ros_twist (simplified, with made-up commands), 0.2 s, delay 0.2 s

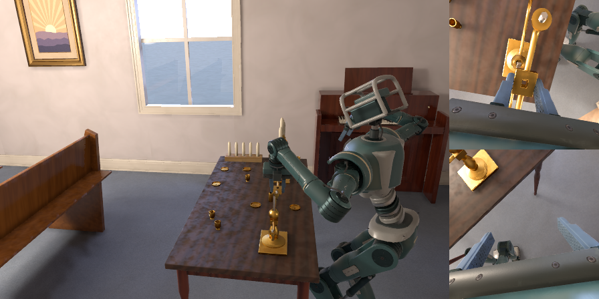R 308 -397 281, 41 0 -91, 1 -100 0, 110. L 255 417 281, 12 -22 -97, -87 -49 1, 34. Base. Camera -429 1533 930, 61 -71 -34, -76 -64 -3

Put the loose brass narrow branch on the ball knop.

right_twist: {linear: {x: 0.000, y: 0.000, z: 0.000}, angular: {x: 0.00, y: 0.00, z: 0.00}}
right_gripper: {position: 0.110}
left_twist: {linear: {x: 0.052, y: -0.029, z: -0.032}, angular: {x: 0.00, y: 0.00, z: 0.02}}
left_gripper: {position: 0.000}
cmd_vel: {linear: {x: 0.000, y: 0.000}, angular: {z: 0.00}}
